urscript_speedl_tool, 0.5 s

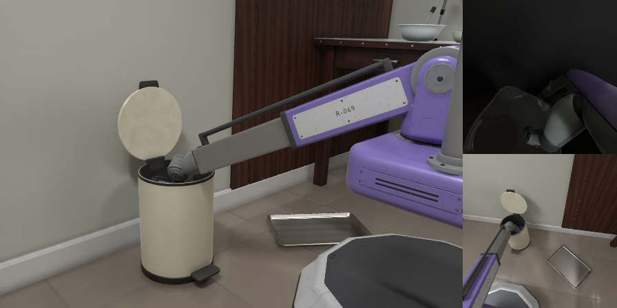R -149 632 1303, -2 99 -14, 15 14 98, 40, tips 15 19 122, 21 78 123, 4 70 123, -12 71 120, -28 75 108. Camera 787, 1 29 96, 100 -3 0

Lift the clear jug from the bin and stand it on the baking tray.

speedl(in_tool([-0.002, 0.010, 0.000, 0.00, 0.00, 0.00]), a=5)
rq_move(193)
set_thumb([-0.001, 0.015, 0.000])
set_index([0.000, -0.023, 0.000])
set_middle([0.000, -0.015, 0.000])
set_ring([0.000, -0.019, 0.000])
set_little([0.000, -0.017, 0.000])
